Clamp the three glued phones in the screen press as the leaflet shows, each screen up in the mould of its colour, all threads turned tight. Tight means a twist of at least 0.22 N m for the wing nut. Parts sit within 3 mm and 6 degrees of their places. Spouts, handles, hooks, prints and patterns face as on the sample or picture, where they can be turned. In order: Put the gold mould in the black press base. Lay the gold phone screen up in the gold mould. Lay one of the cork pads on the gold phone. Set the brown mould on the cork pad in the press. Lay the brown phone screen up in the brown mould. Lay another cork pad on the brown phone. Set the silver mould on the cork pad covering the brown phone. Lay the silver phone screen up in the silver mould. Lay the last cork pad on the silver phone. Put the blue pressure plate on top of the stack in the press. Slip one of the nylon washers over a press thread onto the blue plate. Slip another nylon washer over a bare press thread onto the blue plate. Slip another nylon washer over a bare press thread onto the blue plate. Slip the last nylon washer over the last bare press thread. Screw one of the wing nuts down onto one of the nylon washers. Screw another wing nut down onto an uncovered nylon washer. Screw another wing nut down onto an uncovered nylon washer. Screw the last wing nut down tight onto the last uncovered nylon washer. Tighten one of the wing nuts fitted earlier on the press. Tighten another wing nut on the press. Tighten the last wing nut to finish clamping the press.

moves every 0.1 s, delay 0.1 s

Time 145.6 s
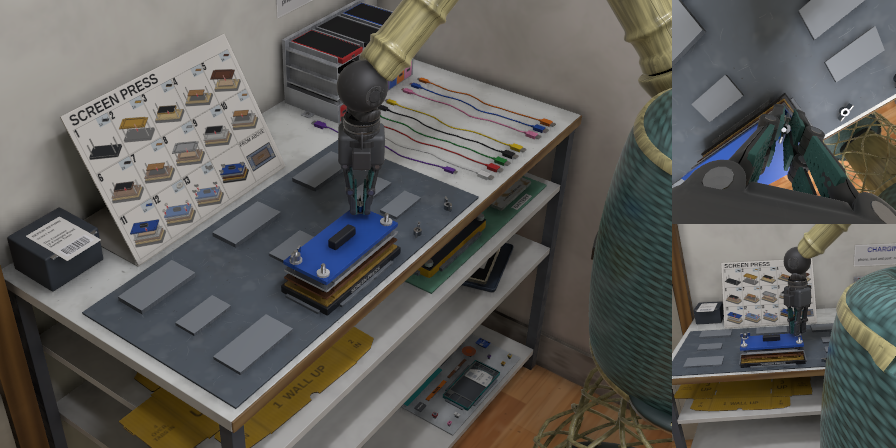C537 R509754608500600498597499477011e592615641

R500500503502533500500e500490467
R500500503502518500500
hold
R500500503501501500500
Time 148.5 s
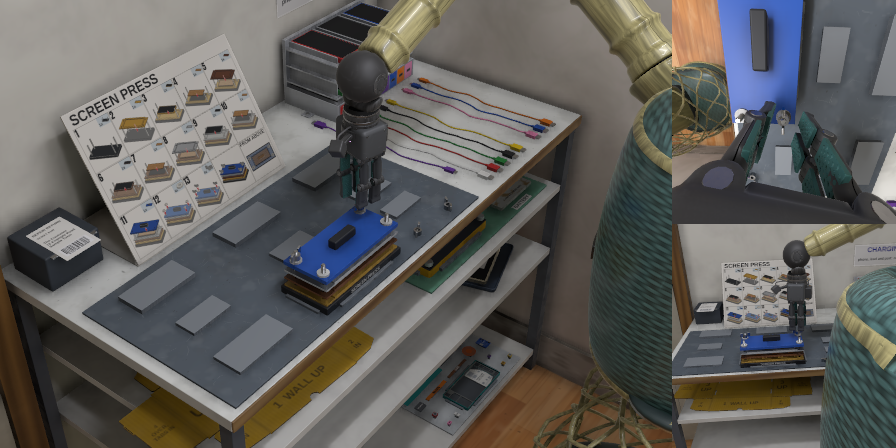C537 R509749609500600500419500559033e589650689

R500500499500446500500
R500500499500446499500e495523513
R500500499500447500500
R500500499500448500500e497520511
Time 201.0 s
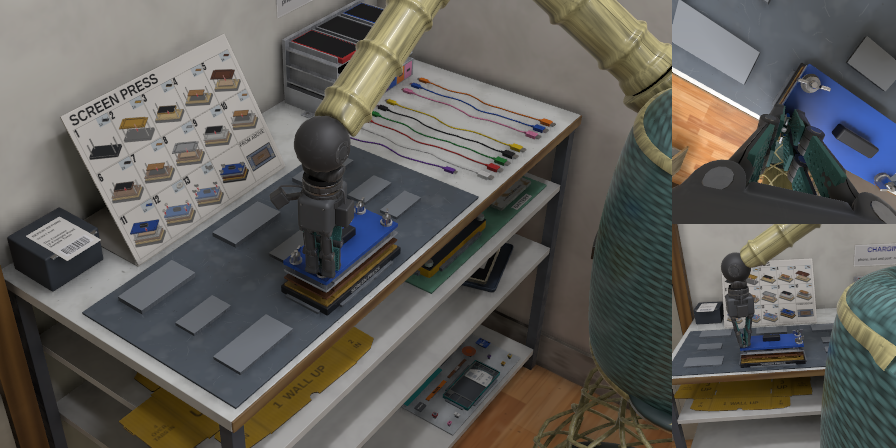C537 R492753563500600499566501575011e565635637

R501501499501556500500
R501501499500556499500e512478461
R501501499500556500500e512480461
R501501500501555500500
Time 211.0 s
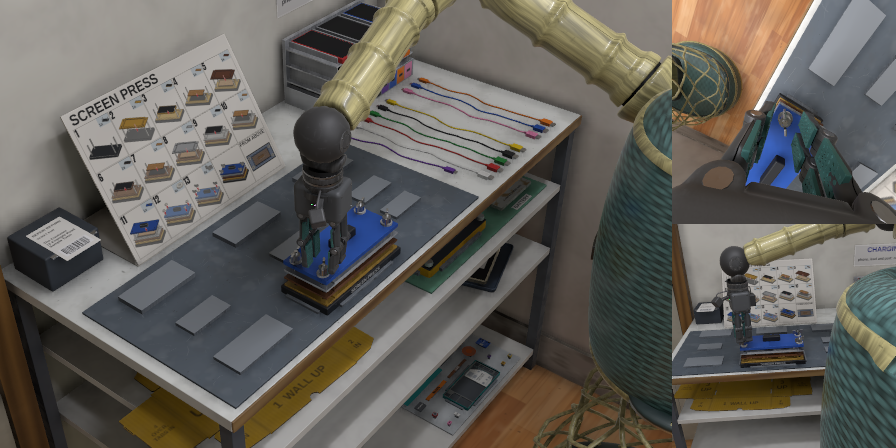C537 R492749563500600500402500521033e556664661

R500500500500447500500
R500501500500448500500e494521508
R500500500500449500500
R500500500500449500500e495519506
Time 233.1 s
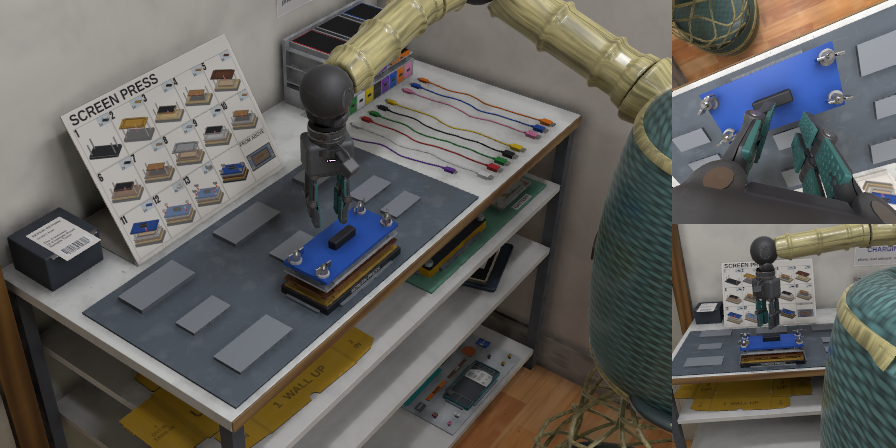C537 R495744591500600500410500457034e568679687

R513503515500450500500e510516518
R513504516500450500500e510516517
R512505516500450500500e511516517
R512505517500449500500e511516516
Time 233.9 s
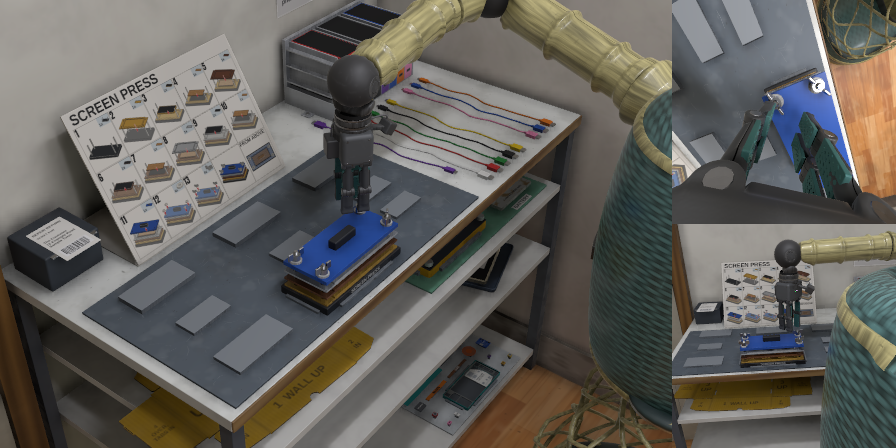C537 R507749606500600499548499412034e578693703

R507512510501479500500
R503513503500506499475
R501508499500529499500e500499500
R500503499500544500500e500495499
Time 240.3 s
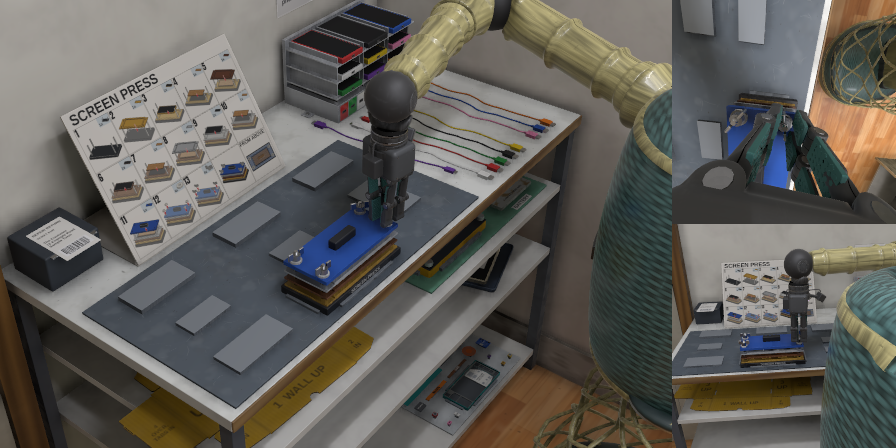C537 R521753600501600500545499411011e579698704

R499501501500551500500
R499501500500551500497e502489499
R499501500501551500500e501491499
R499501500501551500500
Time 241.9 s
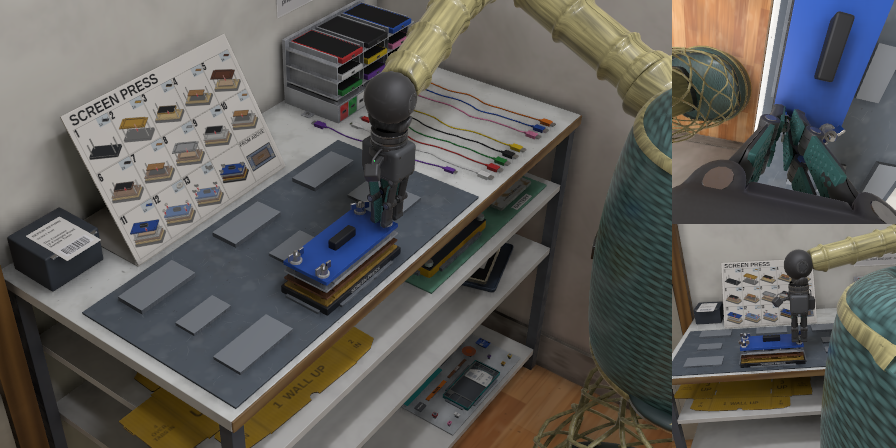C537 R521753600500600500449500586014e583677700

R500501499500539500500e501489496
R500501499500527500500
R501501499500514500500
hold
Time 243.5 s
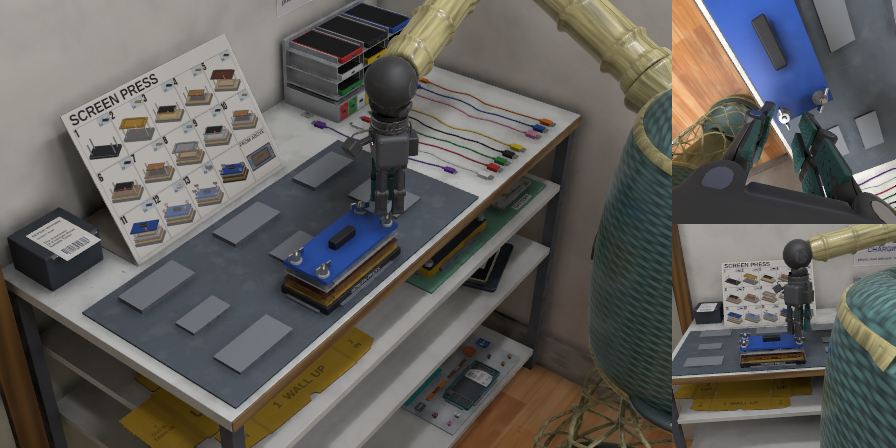C537 R521739600501600500488500599033e586667698

R500458499e509483497
R500462499e508484496
R500472499e505488497
R500483500e503493498
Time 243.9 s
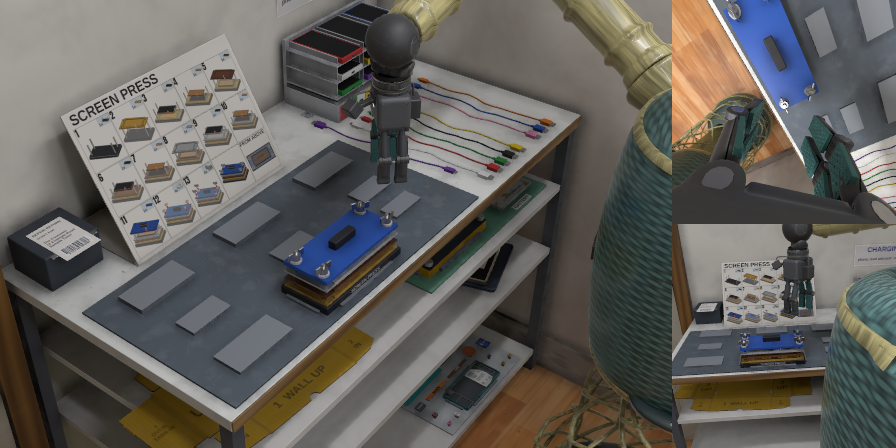C537 R521724599500600500488500599059e590660697

R500493500
hold
hold
hold
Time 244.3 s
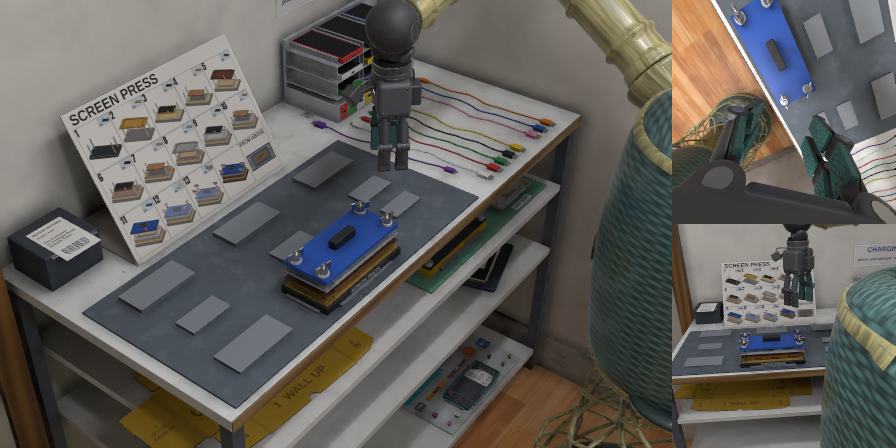C537 R521721599501600500488500599059e590659697

hold
hold
hold
hold
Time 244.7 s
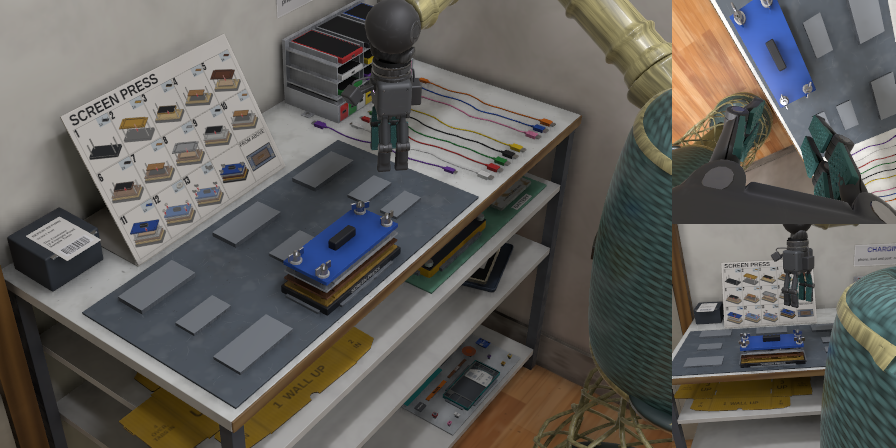C537 R521721599501600500488500599059e590659697

hold
hold
hold
hold
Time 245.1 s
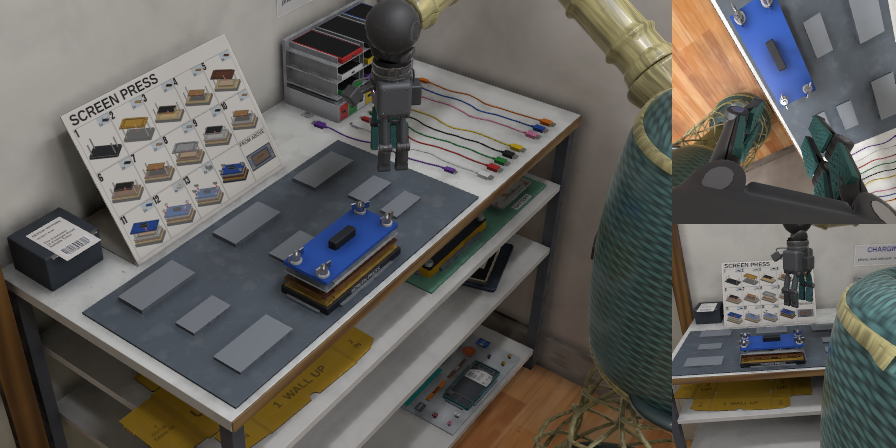C537 R521721599501600500488500599059e590659697

done
